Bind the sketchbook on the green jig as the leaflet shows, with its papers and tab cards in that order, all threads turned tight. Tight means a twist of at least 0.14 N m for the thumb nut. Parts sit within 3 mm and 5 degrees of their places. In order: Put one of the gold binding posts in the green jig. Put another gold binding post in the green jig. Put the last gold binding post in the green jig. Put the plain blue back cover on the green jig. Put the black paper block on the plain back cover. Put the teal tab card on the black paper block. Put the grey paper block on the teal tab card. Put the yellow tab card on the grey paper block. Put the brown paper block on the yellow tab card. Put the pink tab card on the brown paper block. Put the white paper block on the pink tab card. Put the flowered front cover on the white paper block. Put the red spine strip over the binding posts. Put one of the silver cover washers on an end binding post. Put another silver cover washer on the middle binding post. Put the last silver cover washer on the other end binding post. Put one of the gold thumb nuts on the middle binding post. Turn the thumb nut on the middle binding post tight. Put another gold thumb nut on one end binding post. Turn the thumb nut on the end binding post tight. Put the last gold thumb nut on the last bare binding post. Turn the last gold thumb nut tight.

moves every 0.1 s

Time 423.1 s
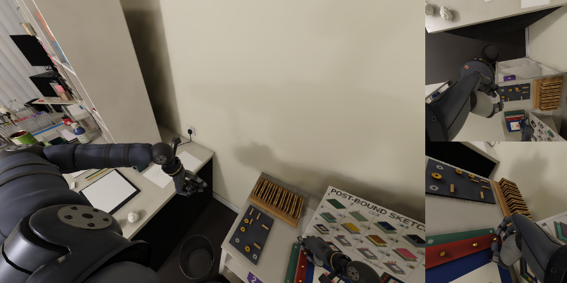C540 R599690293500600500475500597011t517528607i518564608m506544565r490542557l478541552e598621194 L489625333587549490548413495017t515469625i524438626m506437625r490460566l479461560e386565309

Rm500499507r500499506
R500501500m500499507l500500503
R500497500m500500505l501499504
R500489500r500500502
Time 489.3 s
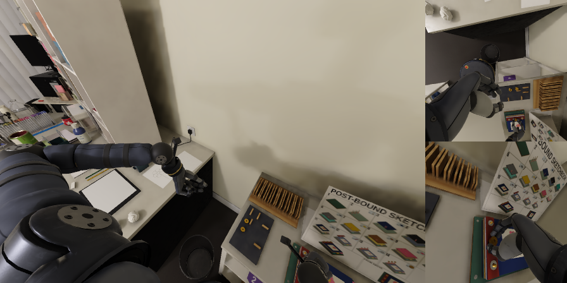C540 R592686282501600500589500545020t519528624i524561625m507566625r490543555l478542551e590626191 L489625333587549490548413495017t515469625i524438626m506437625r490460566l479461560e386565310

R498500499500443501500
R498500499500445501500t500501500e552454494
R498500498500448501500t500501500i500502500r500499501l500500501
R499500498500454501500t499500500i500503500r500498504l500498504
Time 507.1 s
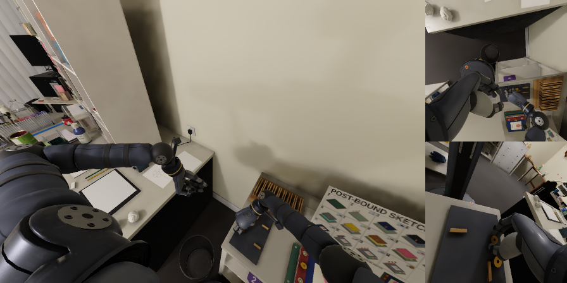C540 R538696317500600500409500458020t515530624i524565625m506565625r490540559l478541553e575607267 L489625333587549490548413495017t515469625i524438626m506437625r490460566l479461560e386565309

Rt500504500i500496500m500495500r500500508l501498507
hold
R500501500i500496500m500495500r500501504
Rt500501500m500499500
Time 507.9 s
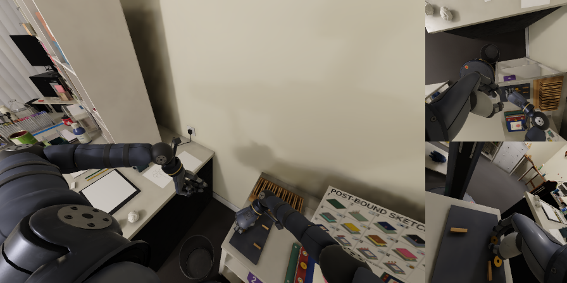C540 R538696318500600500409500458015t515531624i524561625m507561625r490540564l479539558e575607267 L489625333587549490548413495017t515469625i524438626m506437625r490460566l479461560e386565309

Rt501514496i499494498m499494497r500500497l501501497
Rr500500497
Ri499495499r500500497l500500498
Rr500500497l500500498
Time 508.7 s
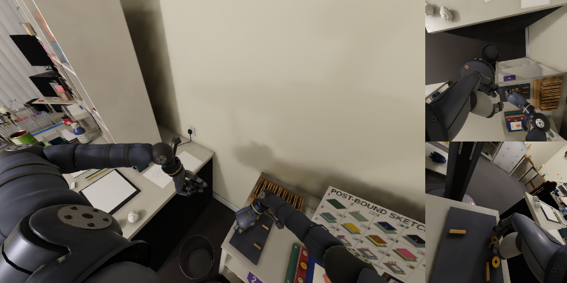C540 R537693317500600500409500458013t515532624i524560625m506561625r491541557l479540553e577607266 L489625333587549490548413495017t515469625i524438626m506437625r490460566l479461560e386565309

R502473498500497500500m500494498r499501499l500501499e523487500
R507472493500494500500
R516477484500492500500
R527485474500489500500r500501499l500501499
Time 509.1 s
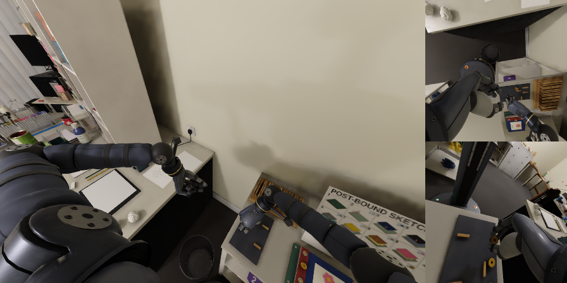C540 R543682312500600500414501449013t515532624i524560625m506561625r490541557l478541552e589602264 L489625333587549490548413495017t515469625i524438626m506437625r490460566l479461560e386565309

R537493463500485501500
R544499456499482501500e536492475
R546501454499480500500
R545500454500480500500
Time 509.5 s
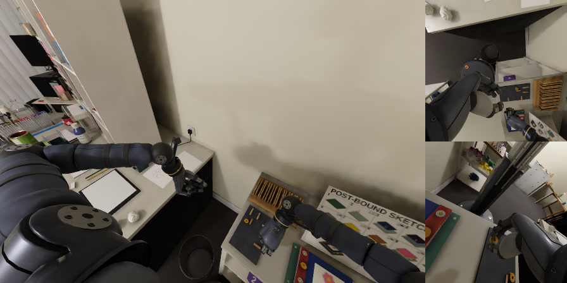C540 R559681296500600501428500430013t515532624i524560625m506561625r490542556l478542551e604599253 L489625333587549490548413495017t515469625i524438626m506437625r490460566l479461560e386565309

R545500454499481500500
R544500456499483500500e526488472
R541501459499486500500e523488473
R532502468500490500500e518490476
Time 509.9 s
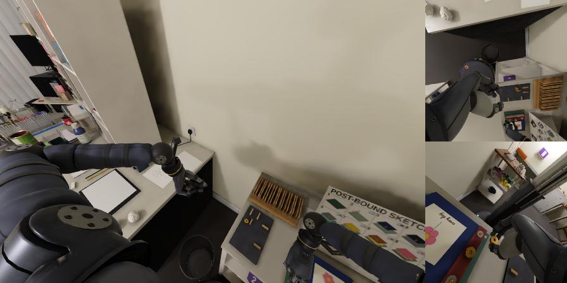C540 R580681275499600500450500413013t515532624i524560625m506561625r490542556l478542551e617594240 L489625333587549490548413495017t515469625i524438626m506437625r490460566l479461560e386565309

R520503480500494500500
R510503491499497499500
R503502496499499499500
Rt499512497i499494498r500501500
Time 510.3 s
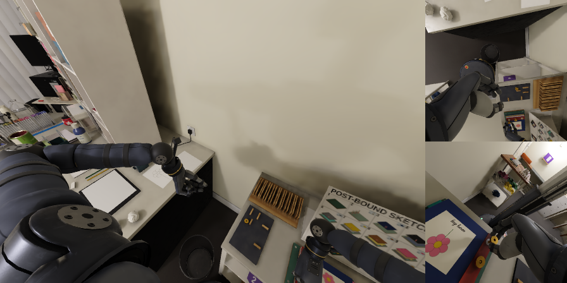C540 R584682271500600500454500411013t515532624i524560625m506561625r490542556l478542551e619592236 L489625333587549490548413495017t515469625i524438626m506437625r490460566l479461560e386565309

hold
hold
hold
Re497509494
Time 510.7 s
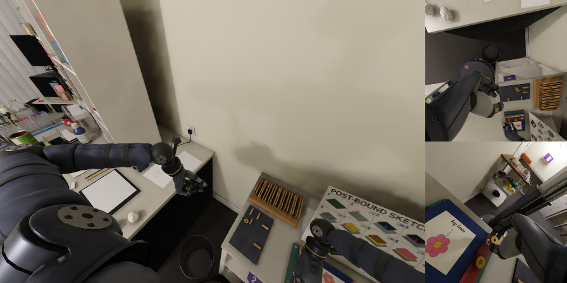C540 R584682271500600500454500411013t514532624i524560625m506561625r490543556l478542551e619593236 L489625333587549490548413495017t515469625i524438626m506437625r490460566l479461560e386565309

Re495516489
R500500500e495516487
Re494515490
hold
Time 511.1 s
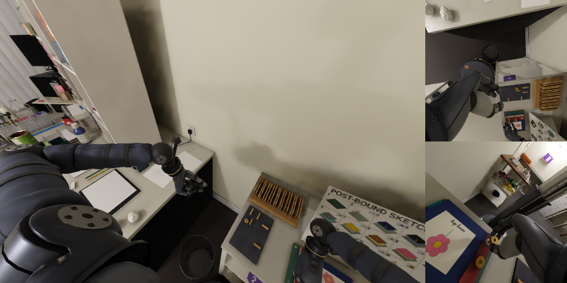C540 R584682271500600500454500411013t514532624i524560625m506561625r490543556l478542551e617599231 L489625333587549490548413495017t515469625i524438626m506437625r490460566l479461560e386565310

hold
hold
R501503500
R501505499501500499500
R501506499
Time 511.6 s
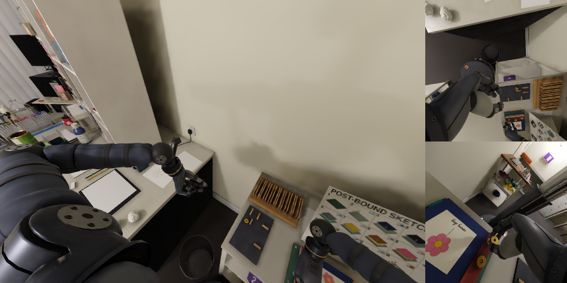C540 R584683271500600500454501411013t514532624i524560625m506561625r490543556l478542551e617600230 L489625333587549490548413495017t515469625i524438626m506437625r490460566l479461560e386565309

R501506499
R500505500
R500504500500501500500
R500502500500508500500
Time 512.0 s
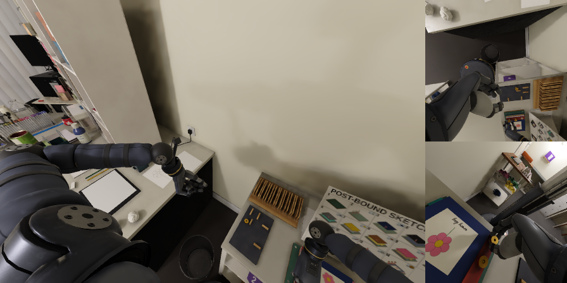C540 R584686271501600501453501412013t514532624i524560625m506561625r490543556l478542551e616601231 L489625333587549490548413495017t515469625i524438626m506437625r490460566l479461560e386565309

R500501500500518500500
R500502499500533500500
R500502499500546500500t502512496
R499501499501553500500
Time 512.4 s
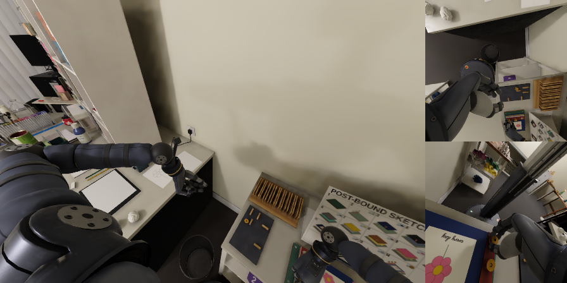C540 R584686271501600500419501441013t514532624i524560625m506561625r490543556l478542551e618601222 L489625333587549490548413495017t515469625i524438626m506437625r490460566l479461560e386565309

R499501500501556500500
R500502500500557500500
R500501500500556501500e506490456
R500501500501553500500
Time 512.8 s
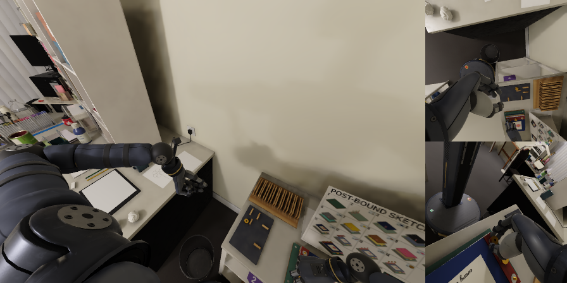C540 R584686271501600499402502521013t514532624i524560625m506561625r490543556l478542551e621599203 L489625333587549490548413495017t515469625i524438626m506437625r490460566l479461560e386565310

R500502500501549500500
R500501500501544500500
R500501500500538500500
R499501500500535501500e491505478
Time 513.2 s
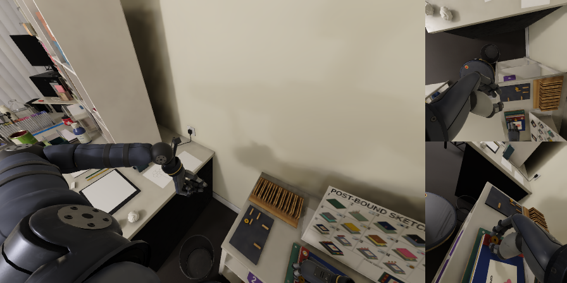C540 R584686271501600498435502576013t514532624i524560625m506561625r490543556l478542551e621595191 L489625333587549490548413495017t515469625i524438626m506437625r490460566l479461560e386565310

R499501500501533501500
R499501500501531500500
R499501501500531500500
R499501501500531500500
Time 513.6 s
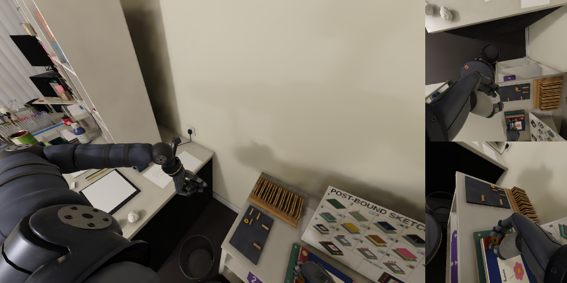C540 R583686271499600498478501597013t514532624i524559625m506561625r490543556l478542551e613603181 L489625333587549490548413495017t515469625i524438626m506437625r490460566l479461560e386565310

R500501501500531500500
R500501501500532499500
R500501501500535499500
R501501500500539500500
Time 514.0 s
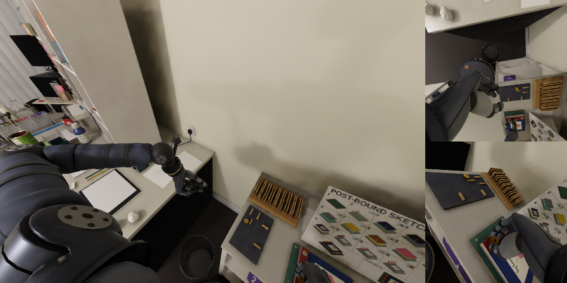C540 R583686272499600499525501597013t514532624i524559625m506561625r490543556l478542551e594616172 L489625333587549490548413495017t515469625i524438626m506437625r490460566l479461560e386565310

R501501500500542500500
R501501500500548499500
R501501500499554499500
R501501500499556500500t503513496e437525538
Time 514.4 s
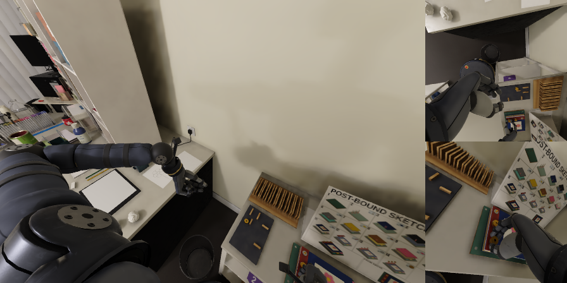C540 R584686272498600500582502557013t514532624i524559625m506561625r490543556l478542551e561631177 L489625333587549490549413495017t515469625i524438626m506437625r490460566l479461560e386565310

R500502500499556500500e476517544
R501502500499555499500e502512546
R502501500499551499500e498509546
R501501500500539500500
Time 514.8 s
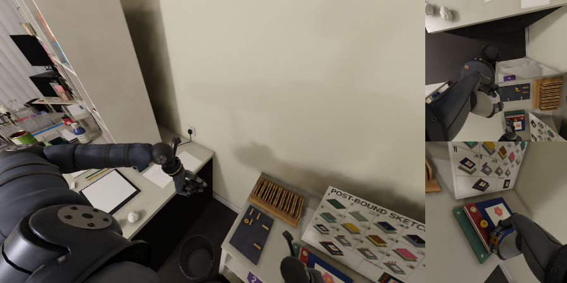C540 R584686271499600501598501481013t515532624i524559625m506560625r490543556l478542551e555636195 L489625333587549490549413495017t515469625i524438626m506437625r490460566l479461560e386565309

R500501500500526500500
R500501500499513500500
hold
R501501500500501500500
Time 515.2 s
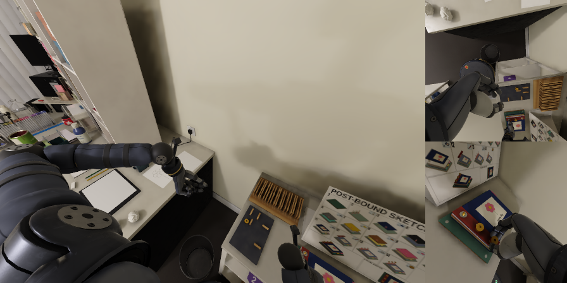C540 R584686272499600501591501458013t515532624i524559625m506560625r490543556l478542551e551637202 L489625333587549490548413495017t515469625i524438626m506437625r490460566l479461560e386565309

hold
hold
R500501500500499500500t501509498i499496499m501496499
R500501500500496500500t500503499i500498499m500498499
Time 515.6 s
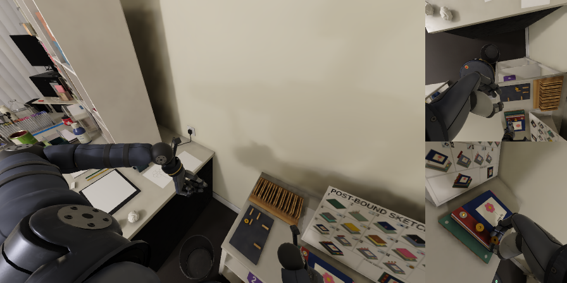C540 R584686272499600501591501458013t515532624i524560625m506560625r490543556l478542551e551637202 L489625333587549490548413495017t515469625i524438626m506437625r490460566l479461560e386565310

R500501500500489500500t500499500i500501500m500501500
R500501500500480500500t500498500i500502500m499502500e517498481
R500500500500466500500t500497500i500504500m500504500
R500500500500453500500t500497500
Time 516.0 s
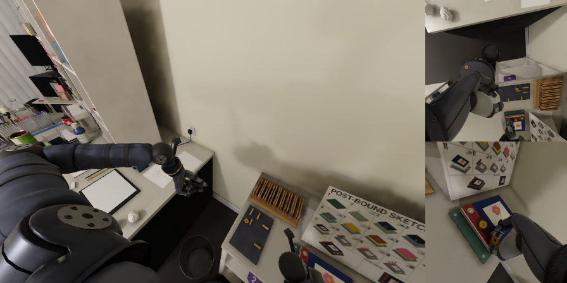C540 R584686271499600500599501488018t515529624i524562625m505563625r490543556l478542551e558636193 L489625333587549490548413495017t515469625i524438626m506437625r490460566l479461560e386565309

R500500499500446500500e554479457
R500499499500444500500t500499500i500502500m500502500r500499502l500499501
R500499499501443500500r500500503l500500502e568464469
R499500499501443500500i500502500r500499504l501498505
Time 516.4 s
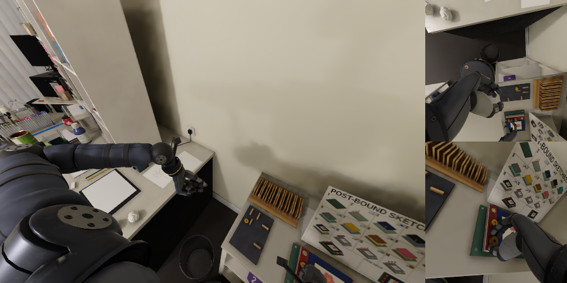C540 R584686272500600499575500566023t515527624i524565625m506566625r490542558l478541552e583624177 L489625333587549490548413495017t515469625i524438626m506437625r490460566l479461560e386565310

R500499500501445501500m501501500l500499503
R500499500500448501500r500497504l501497504e563452506
R501499500500453501500r500498504l501498503
R501499500501458501500
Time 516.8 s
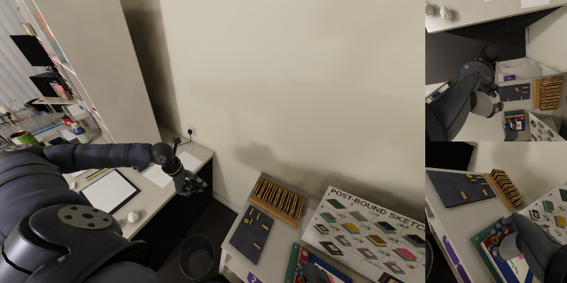C540 R583686271500600499507501600024t515527624i524566625m506567625r490540562l479539557e609606179 L489625333587549490548413495017t515469625i524438626m506437625r490460566l479461560e386565309

R501499500501463501500r500500502l500500502
R502499500500467501500r500500502
R502499501500471501500
R502499501500474500500r500500502l500501501
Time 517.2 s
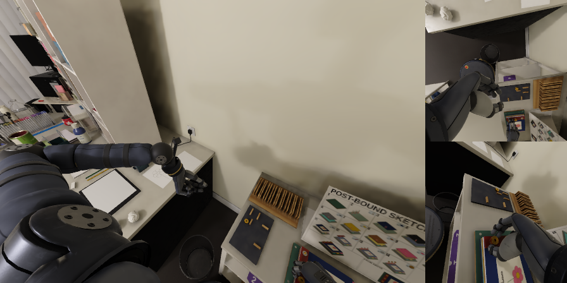C540 R583686271500600500457500590024t515527624i524566625m507567625r490540565l478538559e623592191 L489625333587549490548413495017t515469625i524438626m506437625r490460566l479461560e386565309

R502500501500476500500
R501500501500478500500
R501499501500477500500
R500499500500472500500e498506509
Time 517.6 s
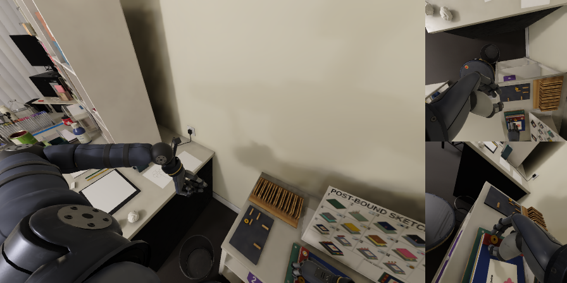C540 R584686271501600500428501570024t515527624i524566625m507567625r490540566l478539559e628585202 L489625333587549490548413495017t515469625i524438626m506437625r490460566l479461560e386565309

R499499500500467501500
R499500499500458501500
R499500501500449500500
R499500502500444500500e493511543
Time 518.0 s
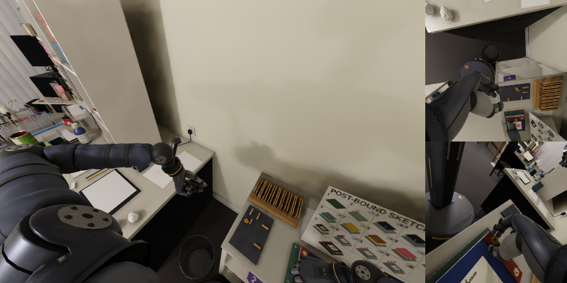C540 R584686271500600500401500515024t515527624i524566625m507567625r490540566l478539559e625591211 L489625333587549490549413494017t515469625i524438626m506437625r490460566l479461560e386565310

R500500502500443500500
R501500501500443499500e489504548
R500500500500443499500
R501500500500444499500
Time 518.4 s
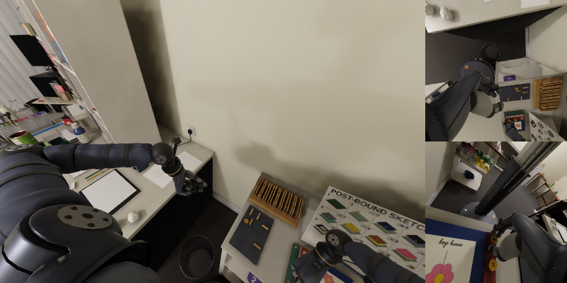C540 R584686271499600501424500435024t515527624i524566625m507567625r490540566l478539559e621593229 L489626333587549490548413495017t515469625i524438626m506437625r490460566l479461560e386565309

R501500500500446499500t500502500i500499500m500498500e487499538
R501500501500457499500t500504500i500496500m500495500
R500500501500471499500t500504500
R500500500500485499500t500504500i500496500m500495500
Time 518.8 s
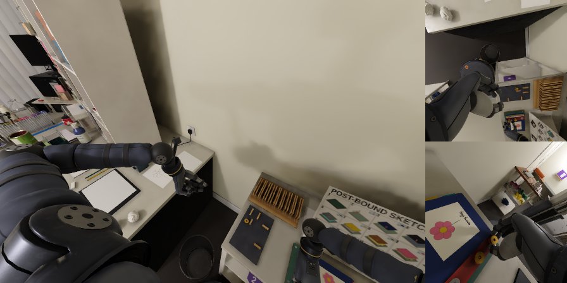C540 R584685271499600500478500402018t515530624i524563625m507563625r490540566l478539559e617592241 L489625333587549490548413495017t515469625i524438626m506437625r490460566l479461560e386565309

Rt500504500i500496500
Rt500504499i499499500m500498499r500500499
Rt501511497i499497499m499495498r500500497l501500498
Rt502518494i498494498m499492496
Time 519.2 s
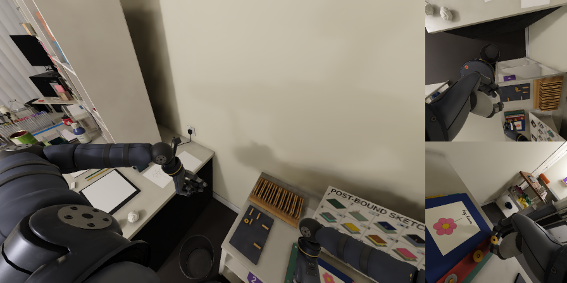C540 R584685271500600500482500402015t515532624i524562625m506562625r490540565l479539559e616592242 L489625333587549490548413495017t515469625i524438626m506437625r490460566l479461560e386565309

R500501500500507500500i499493497r500500497l501500497
R500500500500517500500t501515495i499492497m500491496r500500497
R501500500500532500500t500510497i499493498m500493498r500500497l501500498
R501500499500545500500r500500497l500500498e511500473
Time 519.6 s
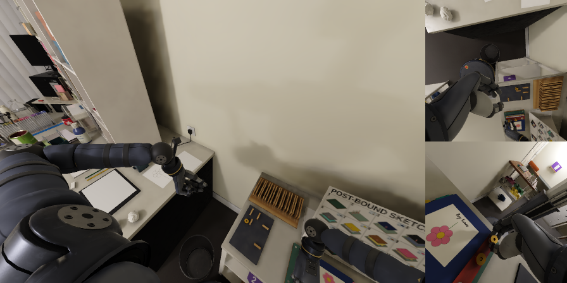C540 R584686271500600500457500410013t515533624i524561625m506561625r490540562l479539556e618593238 L489625333587549490548413495017t515469625i524438626m506437625r490460566l479461560e386565309

R501500499500553500500t501511497r500500497l500500498
R500500500500557500500t502514496m500493497l500500498
R500500500501558500500t503516495i498492498m500492497r500501497l500501498e514496454
R500500500501558500500t503517494m500491496l500501498
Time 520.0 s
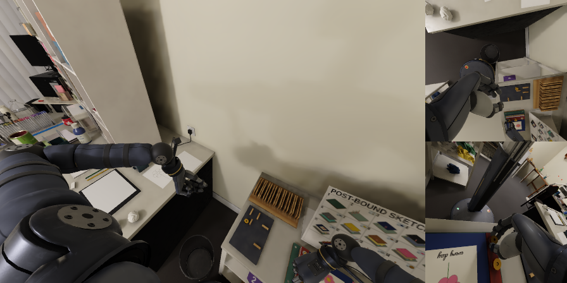C540 R584686271501600499404500472013t514533624i524561625m506560625r491540559l479540553e624593221 L489625333587549490548413495017t515469625i524438626m506437625r490460566l479461560e386565309

R500500500501557500500l500501498
R500500499501556500500m500492496r499501499e506489459
R500500499501548500500t502515495l500501499
R500501500501539500500
